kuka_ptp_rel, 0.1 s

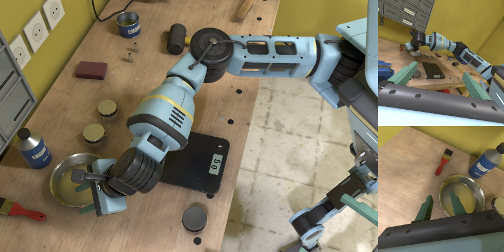R joints 128 31 -107 72 -122 71 55, 741 -310 959, 57 -38 -73, -20 -93 32, 40. L joints 67 30 -20 141 -103 58 16, 392 36 1134, 27 -96 -7, -94 -28 21, 110. Torso joints 384. Camera 704 127 1741, -28 -52 -81, -88 48 -1

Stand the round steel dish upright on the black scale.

; hold
